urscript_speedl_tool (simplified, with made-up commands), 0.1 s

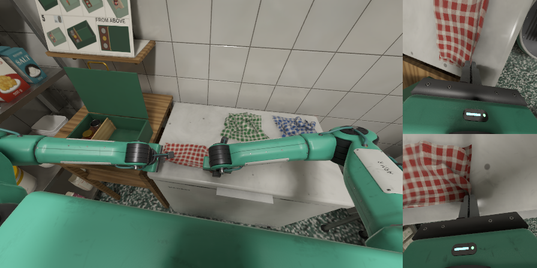R 66 628 289, 3 97 23, 99 0 -14, 2. L -182 624 337, 15 91 38, -14 40 -90, 2. Base. Head 9 52. Camera 653, 0 79 62, 100 0 0

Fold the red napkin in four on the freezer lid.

right: speedl(in_tool([0.000, 0.000, 0.000, 0.00, 0.00, 0.00]), a=5)
right: rq_move(247)
left: speedl(in_tool([0.000, 0.000, 0.000, 0.00, 0.00, 0.00]), a=5)
left: rq_move(246)
set_base([0.000, 0.000, 0.00])
set_head([0.00, 0.00])
